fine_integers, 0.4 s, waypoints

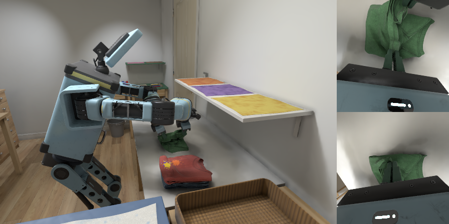R 554 -67 84, 14 36 -92, 5 -93 -36, 2. L 430 -63 78, 38 30 -88, 5 -95 -30, 6. Base. Camera 232 -1106 598, 20 92 -33, 98 -21 -1
55387,-6732,8413,-27623,-322,-2085,237,43050,-6267,7777,-27733,159,-5521,584,0,0,0

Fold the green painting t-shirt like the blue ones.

55467,-8217,6839,-26404,-415,-1400,406,43177,-7590,6317,-27072,337,-4730,0,-1,-2,0
